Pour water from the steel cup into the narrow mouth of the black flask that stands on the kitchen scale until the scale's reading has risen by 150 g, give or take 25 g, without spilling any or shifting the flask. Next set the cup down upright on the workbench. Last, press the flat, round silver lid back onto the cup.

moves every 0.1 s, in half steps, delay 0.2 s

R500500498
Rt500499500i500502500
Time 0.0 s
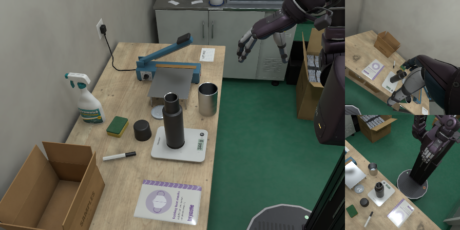C546 R541610401500600500402500518081t513490603i518589604m503590605r489590602l476588586e598576455

Rt500493497i500508496m500505498r500502499
Rt499487493i500512493m500512493r500508496l500504497
Rt500483489i500517489m500514491r500512493l499510493
Rt499486489i500516487m500513490r500518488l498515486
Rt499491492i500512490m500510492r500513490l498513488
Ri500506493m500507494r500509493l499508492
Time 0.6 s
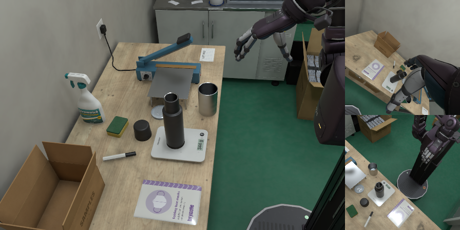C546 R541610401500600500402500518081t512475595i518601598m503602598r489599597l476593582e598576455

Rt500498498
Rt501500499i500501499l499503496
R500502498500500498500r500500499l499503497
R502506498492502494500t501500500
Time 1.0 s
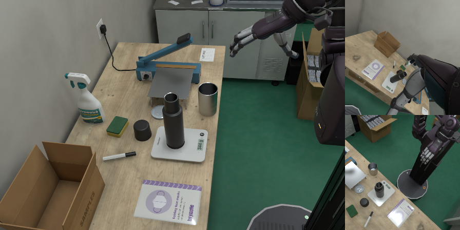C546 R541610401500600500402500518081t512469589i518610590m503611591r489611588l475603572e598576455

R503514497483506487500
R506522499472510477500
R508528500462514466500
R512532499453520455500
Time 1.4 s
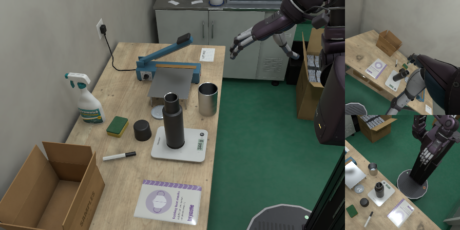C546 R542613400510599487403512521081t513469589i518610590m503611591r489611588l474605570e595577459

R516530498447528444500
R520524500442534433500
R521516503439540419500e441556583
R519506510438546405500e439572592
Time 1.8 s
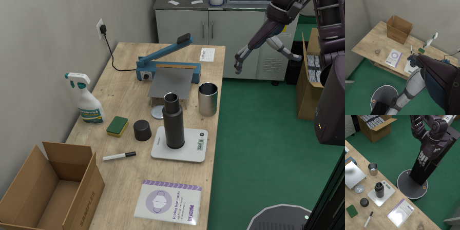C546 R546618399536580453418552526081t513469589i518610590m503611591r489611588l474605569e586583472

R511494522441550392500e445586594
R500482535444550379500e456598596
R486476548446548367500e468612595
R470476566449544356500e484622594
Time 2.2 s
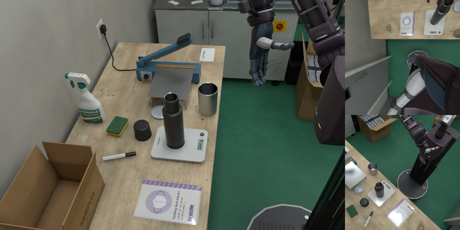C546 R550616401547514413486599508081t513469589i518610590m503611590r489611587l474605569e574601492

R452484587453536345500e504628589
R437496604452524339500e522628581
R429514621449514335500e543626574
R429536633446504340500e563616564
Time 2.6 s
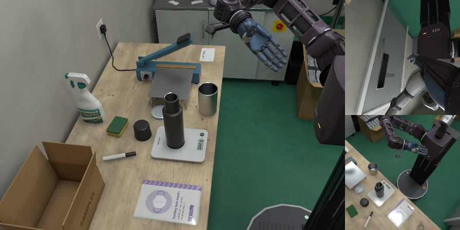C546 R540610418494453412578553466081t513469589i518610590m503611590r489611587l474605569e574628511

R432562642438496344500e580606554
R441582647430490354500e592588543
R455598645422486364500e599564531
R471612644414488374500e608548523
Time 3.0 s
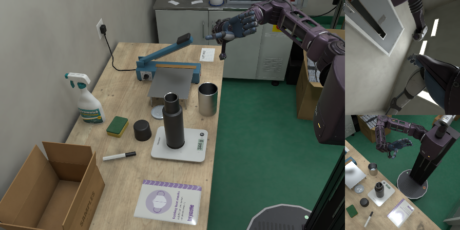C546 R522620448437465431569435469081t513469589i518610590m503611590r489611587l474605569e590650523

R489618636413492388500e605530513
R507618623412494401500
R521614612411500415500
R533608601416508427500
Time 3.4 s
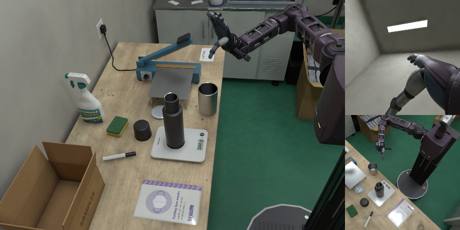C546 R516645480422491438487405529081t513469589i518610590m503611590r489611587l474605569e613656527

R540598587423512439500
R543586574431514450500
R544572560442514460500
R541556546454514469500
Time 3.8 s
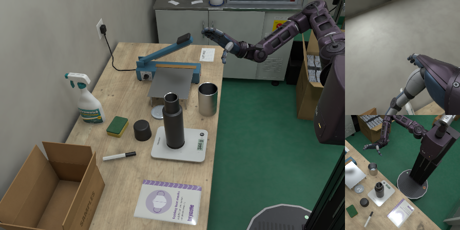C546 R524668501416497446452457576081t513469589i518610590m503611590r489611587l474605569e628652526

R532542534464514475500
R523528521474510483500
R513518511486506491500
R505508505e492476500
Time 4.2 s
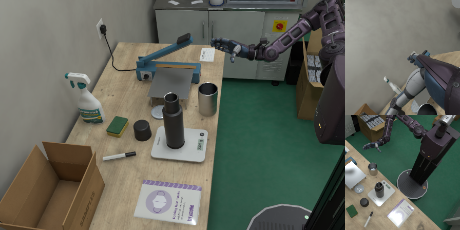C546 R532680512411499455455495589081t513469589i518610590m503611590r489611587l474605569e636649524

hold
R497500497
hold
hold
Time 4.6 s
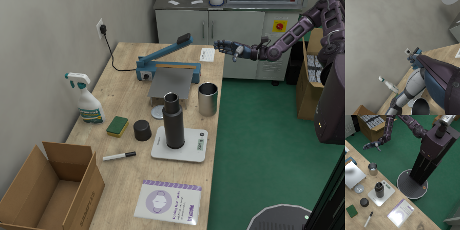C546 R533681513410500456456500590081t513469589i518610590m503611590r489611587l474605569e634646524

hold
R499498496
R497498495
hold
hold
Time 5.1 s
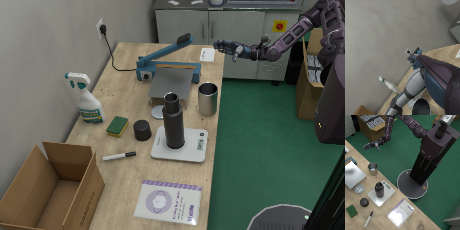C546 R533681513410500456456500590081t513469589i518610590m503611590r489611587l474605569e634646524

hold
R500502498e502502500
R499512496e502512500
R499526496e502526500
R500538498e502540500
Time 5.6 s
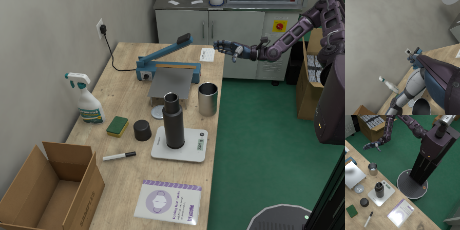C546 R533682513410500456456500590081t513469589i518610590m503611590r489611587l474605569e634647524

R500548498e498544500
R500554498e494546501
R498552498e496548501
R497546497e500546500
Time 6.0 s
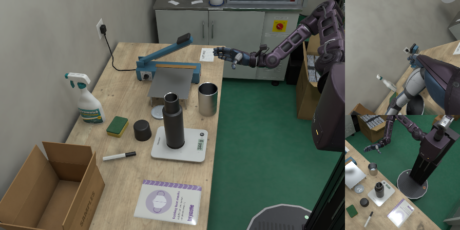C546 R533693513410500456456500590081t513469589i518610590m503611590r489611587l474605569e634657525

R499544496e502546500
R500542498e502544500
R500540498e502542500
R500540498e502540500
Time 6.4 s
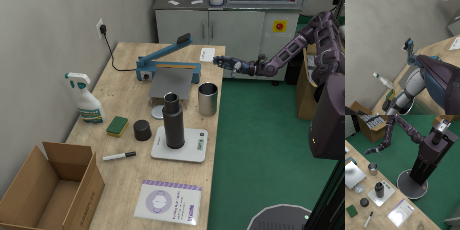C546 R533703513410500456456500590081t513469589i518610590m503611590r489611587l474605569e634667525

R499538496e502540500
R499528496e506534499
R500512498e508518498
hold
